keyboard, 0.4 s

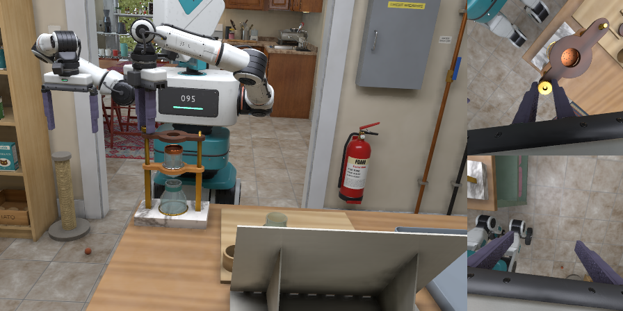R -485 376 1171, 0 100 0, -100 0 6, 128. L -227 325 1042, 0 100 0, 76 0 -65, 27. Base. Camera 608, 2 36 93, 100 -5 0

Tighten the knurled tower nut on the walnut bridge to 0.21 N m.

L> s1 e13 z15
